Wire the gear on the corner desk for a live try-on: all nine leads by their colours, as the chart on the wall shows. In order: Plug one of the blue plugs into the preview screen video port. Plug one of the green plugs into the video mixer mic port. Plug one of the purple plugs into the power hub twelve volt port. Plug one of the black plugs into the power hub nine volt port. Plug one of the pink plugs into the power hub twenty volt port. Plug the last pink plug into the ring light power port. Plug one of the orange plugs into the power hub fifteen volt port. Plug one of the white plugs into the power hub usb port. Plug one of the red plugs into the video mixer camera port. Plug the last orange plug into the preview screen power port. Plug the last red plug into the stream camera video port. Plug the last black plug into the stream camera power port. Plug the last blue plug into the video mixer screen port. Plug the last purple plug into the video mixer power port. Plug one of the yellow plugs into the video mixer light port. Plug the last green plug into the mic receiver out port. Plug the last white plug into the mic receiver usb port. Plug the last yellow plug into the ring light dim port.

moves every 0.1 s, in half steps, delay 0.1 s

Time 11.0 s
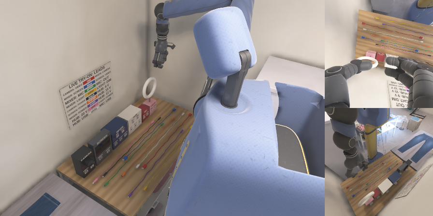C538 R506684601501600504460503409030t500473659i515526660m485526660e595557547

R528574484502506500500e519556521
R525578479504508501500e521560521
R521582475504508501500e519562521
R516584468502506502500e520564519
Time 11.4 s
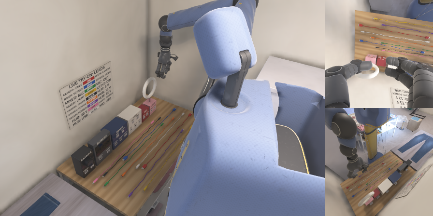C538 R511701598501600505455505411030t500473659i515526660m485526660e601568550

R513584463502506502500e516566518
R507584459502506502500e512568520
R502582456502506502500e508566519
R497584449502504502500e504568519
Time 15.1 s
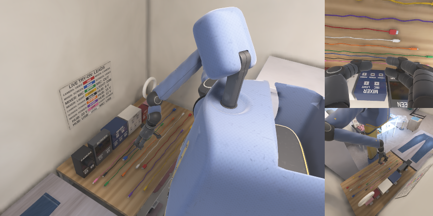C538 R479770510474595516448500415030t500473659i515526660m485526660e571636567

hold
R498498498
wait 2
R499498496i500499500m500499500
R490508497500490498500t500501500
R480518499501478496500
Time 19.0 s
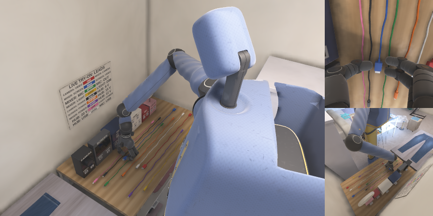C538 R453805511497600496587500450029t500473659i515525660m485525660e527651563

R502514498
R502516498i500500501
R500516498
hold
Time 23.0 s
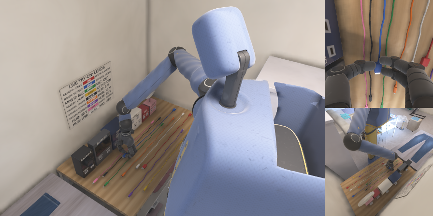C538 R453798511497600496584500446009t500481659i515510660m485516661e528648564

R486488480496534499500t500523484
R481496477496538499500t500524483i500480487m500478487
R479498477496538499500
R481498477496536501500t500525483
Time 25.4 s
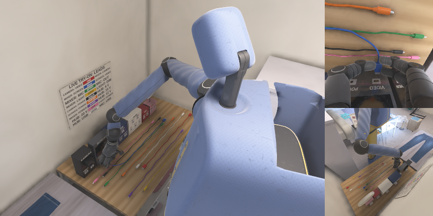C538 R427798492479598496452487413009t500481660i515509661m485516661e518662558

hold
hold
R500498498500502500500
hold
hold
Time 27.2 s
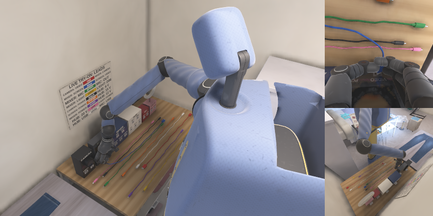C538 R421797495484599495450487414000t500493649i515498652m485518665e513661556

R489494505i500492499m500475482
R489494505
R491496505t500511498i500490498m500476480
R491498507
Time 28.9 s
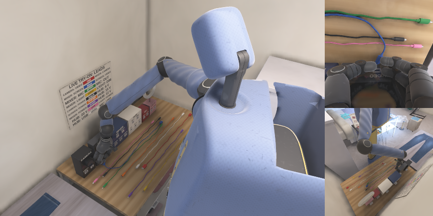C538 R419796496483599496450488414016t500479657i515516658m485519660e512661556

Rt500495501i500509501m500509500
R501492490500498500500t500499500m500509501
R508486485m500509501
R517482480m500509501
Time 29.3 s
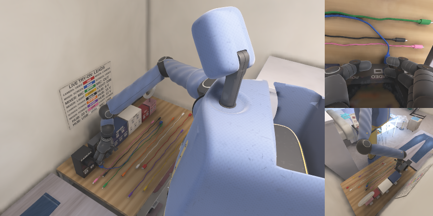C538 R420796497484599495450488414033t500470659i515527660m485524659e513661556

R521478477t500501500m500509501
R521478475m500509501
R521482481
R520486488m500498500
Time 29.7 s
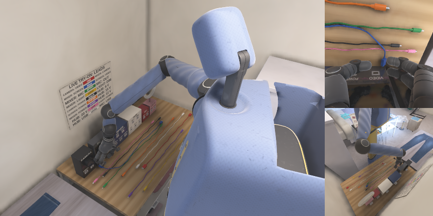C538 R425792492483598496450488414036t500471659i515527660m485533660e515660557

R515490494m500495500
R511494495
R505496495e498494502
hold
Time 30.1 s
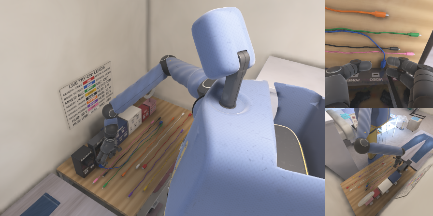C538 R427791491484599496450488414034t500471659i515527660m485529660e516659558

R501496496
hold
hold
R510498497503502494500t500495500i500505500m500505500
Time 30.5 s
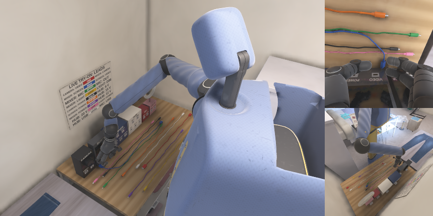C538 R427791491484599496450488414034t500471659i515527660m485528660e516658558

R516502498507502489500
R504516501510502483500m500504500
R491528505513502477500
R485528504513502479500
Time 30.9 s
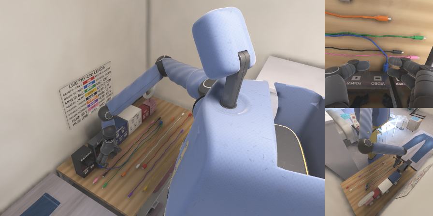C538 R428794492493600501449497414043t500467659i515532660m485532660e510659556

R488520502510502483500
R494512501507500489500
R496506499505500495500
hold
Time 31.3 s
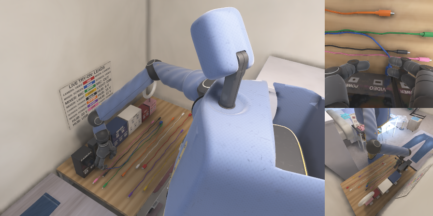C538 R426798493503600507448508415043t500466659i515532660m485532660e497663549

hold
hold
R516494486t500501500i500499500m500499500
R530488474i500497499m500497499
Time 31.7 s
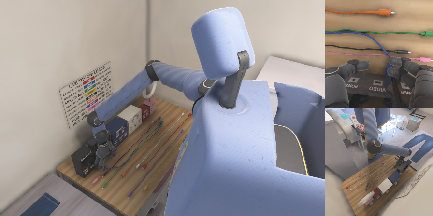C538 R427798492504600507448508415043t500466659i515532660m485532660e496663549

R529478461499498504500t500500499i500499500m500499500
R516468456497496506500t500500499
R486464468497496508500t500499500i500501500e498484504
R457468488497496508500t500500501
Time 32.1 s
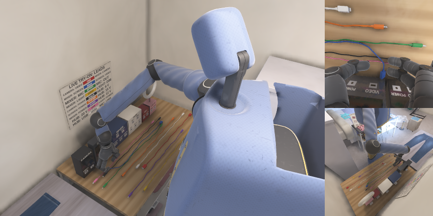C538 R430794485500600506450506414042t500467658i515531660m485531660e498663550

R449488505497496506500
R454510514495496505500
R474526511
R494528503499498504500
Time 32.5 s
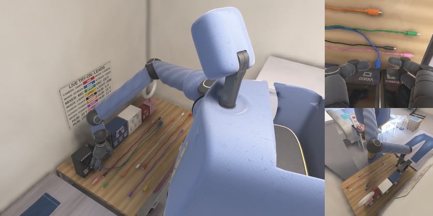C538 R420793487496600504452501412042t500467659i515531660m485531660e496661549

R502522498
R502514498
hold
hold
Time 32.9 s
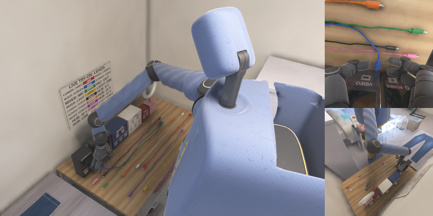C538 R420798487495600504452501412042t500467659i515531660m485531660e497664549

hold
R514488502t500499500i500501500m500501500
R527478508500502498500
R538472515503504494500
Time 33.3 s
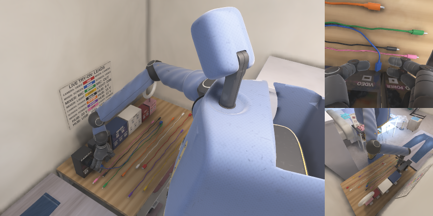C538 R423796488495600504452501412043t500466659i515532660m485532660e499663550

R542472520505506491500m500501500
R528490518503506490500
R508510513503504490500
R495522507503502492500
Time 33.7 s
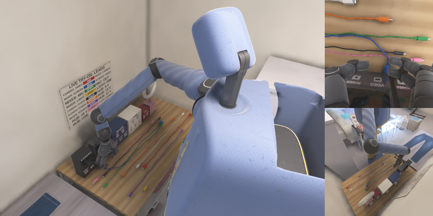C538 R428794492501600506449505414044t500466659i515532660m485532660e501661552

R489522505502502496500e477506487
R494516503502502498500e485502492
R496508499e493504495
Re500506498
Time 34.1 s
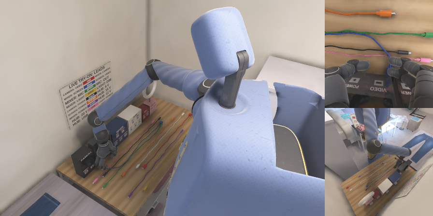C538 R427798493504600507448508415044t500466659i515532660m485533660e496662549

R500498498500500500500
hold
R500498498
hold
hold
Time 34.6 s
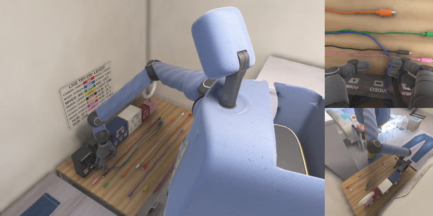C538 R426799494504600507448508415044t500466659i515532660m485533660e496663549

R484494480497496508500t500501500i500499500m500499500
R470492466494492513500
R472492468494492513500
R481494477497494510500
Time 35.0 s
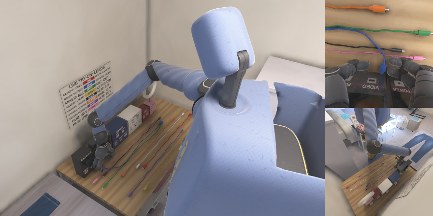C538 R421798489497600504451502413042t500467659i515532660m485532660e497663549

hold
hold
hold
R512498498500486500500t500509500i500492500m500491500
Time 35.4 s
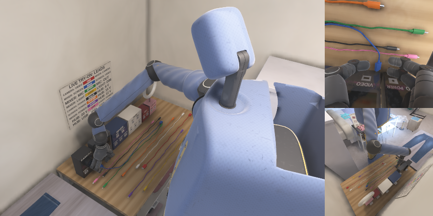C538 R420798488495600504452501412042t500467659i515531660m485532660e497664549

R522498499500472498500t500513500i500488500m500488500
R526498499500466498500i500488500m500488500
R526498499498464498500t500500498i500499499m500499499
R528500500498464498500t500506495i500494496m500494496e513488510
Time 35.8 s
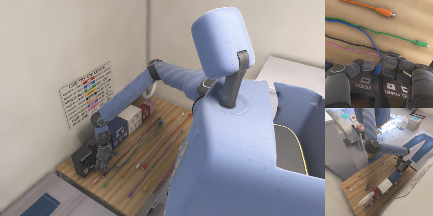C538 R424798488495600503471501404019t500479659i515520660m485521660e499663550

R528500500501466496500t500499500i500498500m500498500
R527500497501466496500t500501501m500497501
R529500498500464498500t500500501i500500501m500499501
R528500500500464498500t500511495i500492496m500491496
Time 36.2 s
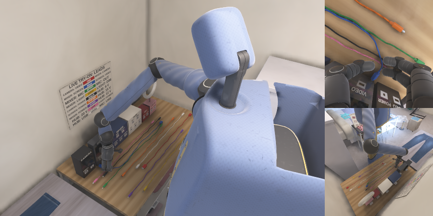C538 R431799488497600501501501400017t500479658i515519659m485518660e502660552

R526498499500466498500t500502499i500498499m500498499
R524498499501470496500t500507497i500493498m500493498
R520498499501474496500t500495504i500504503m500504503
R514498498500482498500
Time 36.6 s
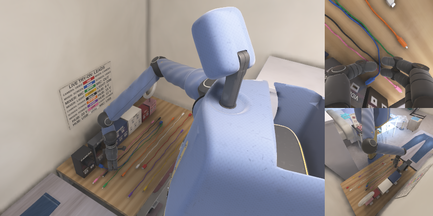C538 R436799488499600501521501402006t500485655i515513657m485513658e504659553

R508498497500488500500m500505502
R504498497t500498501i500502501
hold
hold
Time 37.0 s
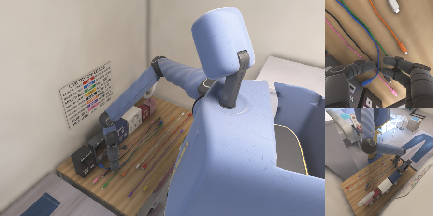C538 R437800488499600500529501404015t500480659i515518660m485518660e504659554

hold
R502514500500498500500
R502532500500496500500e493512493
R502532498
R500522498
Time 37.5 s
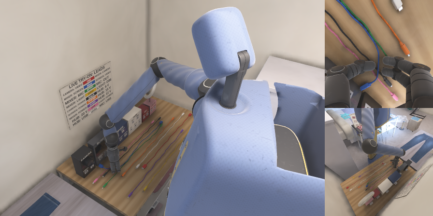C538 R437804488500600500530500405015t500480659i515518660m485518660e503660553

R502510498
hold
hold
hold
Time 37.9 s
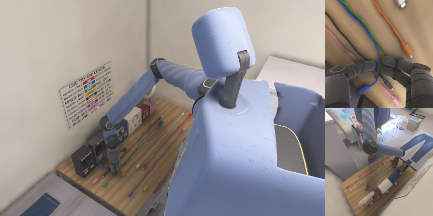C538 R437806488499600500530501405015t500480658i515518660m485518660e503661552

hold
R502502498t500506500i500496500m500495500
R502504498
R502502498m500495500
Rt500504501i500501501m500495500
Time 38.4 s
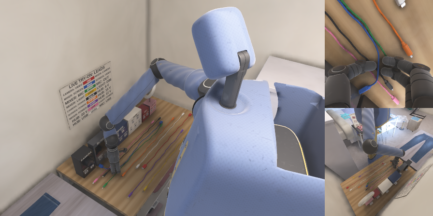C538 R437806488499600500530500405009t500484658i515517659m485515660e503662552

Rm500495500
Rt500503500m500495500
Rt500498500m500495500
Rm500495500
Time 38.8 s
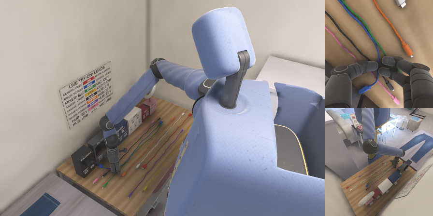C538 R437806488499600500530501405003t500487659i515517659m485509660e503661552

Rm500495500
R504500499t500501500i500500501m500500499
Rt500503499i500499500m500499498
R504498499t500505498i500497499m500498497
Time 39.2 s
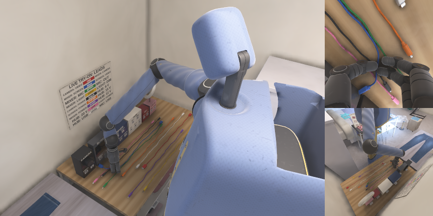C538 R437806488499600500530500405002t500486658i515516659m485505661e503662552

R513484496m500497498
R521468493
R532466488t500503499m500497499
R539476483i500499500
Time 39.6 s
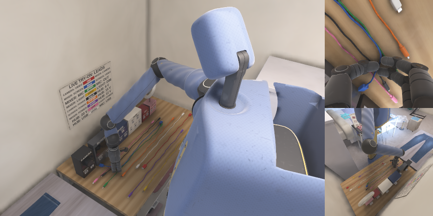C538 R439803488499600500530501405000t500489657i515513658m485506659e505660554

R543484483m500497499
R543486483t500503499i500499500
R545490480500492498500i500499500
R545494478500484498500m500496498e511496506
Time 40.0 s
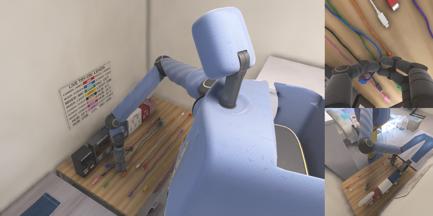C538 R448799484499600500530501405000t500490657i515513658m485505660e510659556

R548498476500482500500i500499500e515496506
R543498477500480500500
R531498482500474500500i500499500
R516498484500466500500t500503499
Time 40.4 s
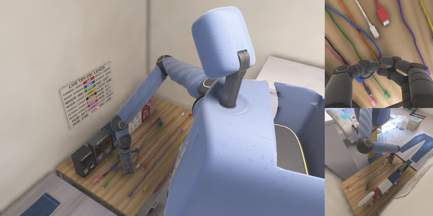C538 R457799480499600501542501409000t500490657i515512658m485505660e512659557

R508498487500462500500
R507498489500462498500
R509496489500462498500m500495498
R509496489500462500500i500499500e496492501
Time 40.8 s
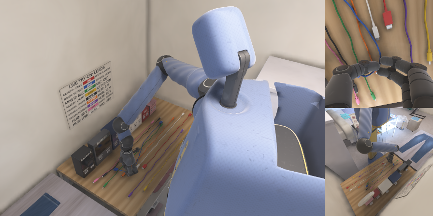C538 R460799478499600500565500424000t500491658i515512659m485505660e512659556

R509498489500462500500
R507498489500462500500t500503498
R506500489500462500500t500504498i500499500
R501502490500462500500
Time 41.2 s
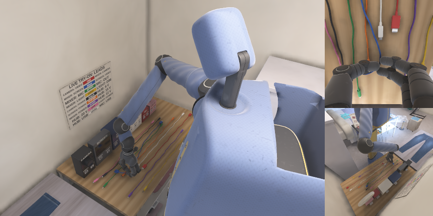C538 R462799475500600500586500448000t500490658i515511659m485505660e510658556

R501504492500464500500
R501504492500464500500
R501504490500464500500e492498497
R501504490500462502500e491496495
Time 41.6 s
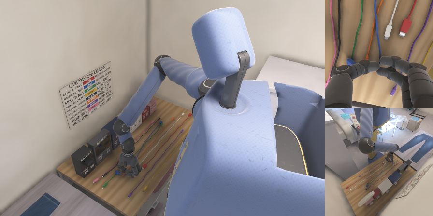C538 R462800474500600499596500470000t500491658i515511659m485505660e508658556

R503504490500462502500
R503506492500462500500
R501516492502464500500
R501524492502466500500
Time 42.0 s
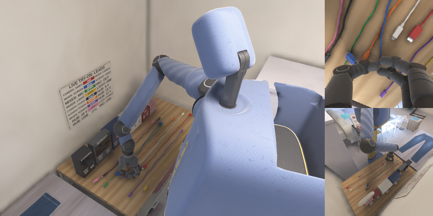C538 R462802473500600499600500502000t500491658i515511659m485505660e505658554

R501516494500478500500
hold
hold
hold
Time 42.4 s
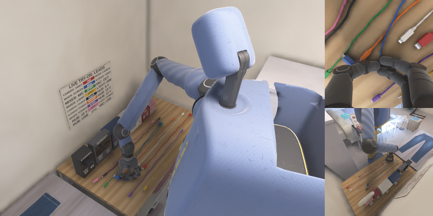C538 R462806472500600499599500515000t500491658i515511659m485505660e504660553

hold
hold
hold
hold
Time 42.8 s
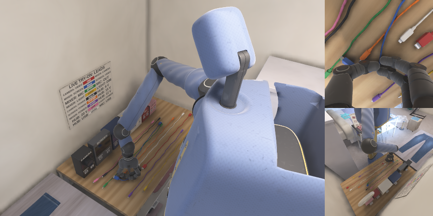C538 R462806472500600499599500515000t500491658i515511659m485505660e504660553

hold
R502498498
hold
hold
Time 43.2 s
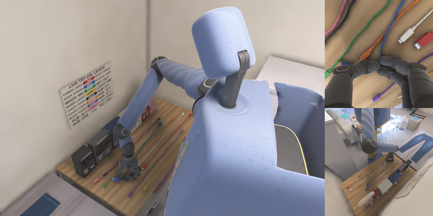C538 R462806472500600499599500515000t500491658i515511659m485505660e504660554

hold
hold
R500496498t500503498m500496498
R500494498t500497499i500503500m500503499
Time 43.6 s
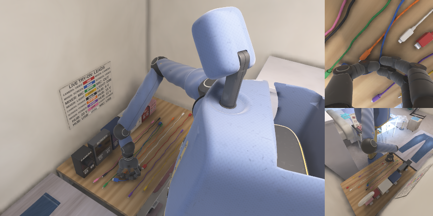C538 R462806472500600499599500515000t500491658i515511659m485505660e505660554

Rt500490500i500507501m500512500
Rt500488501i500509501m500515500
Rt500490501
R502494498
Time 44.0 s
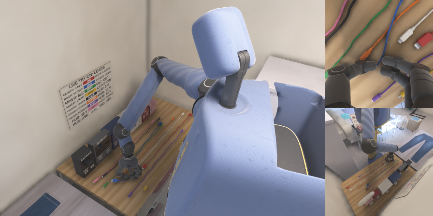C538 R462805472500600499599500515013t500481658i515518660m485516660e505659554

R502480498
R499466496
R492468487
R482478480
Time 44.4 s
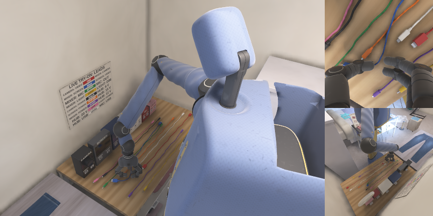C538 R461800471499600499599501515020t500478658i515520660m485520660e504657554

R479486477
R482488480e473496488
R490492485
R493494489
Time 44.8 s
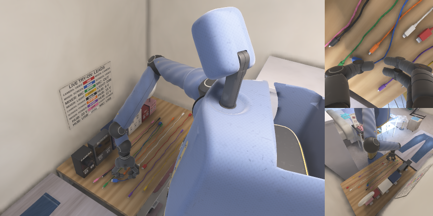C538 R457798467500600499599500515020t500478658i515520660m485520660e499657552

hold
hold
hold
R499496496502516502500t500496500i500505500m500505500
R495496495503532504500
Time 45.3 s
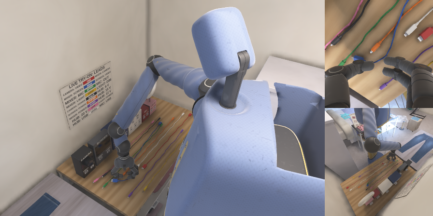C538 R457798467500600499599500515020t500478658i515520660m485520660e498657552

R493498495505536505500i500504500
R491498495505538505500
R491496495503538504500
R493496495503538504500
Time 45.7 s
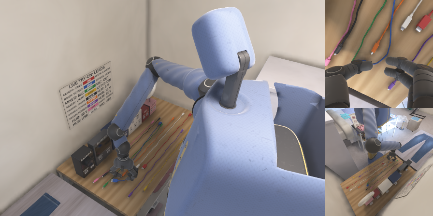C538 R455798466497600503599503489028t500474658i515525660m485525660e497659550

R495498495505538505500e491506495
R493498495505538507500
R491496495505538505500
R491498495503536504500
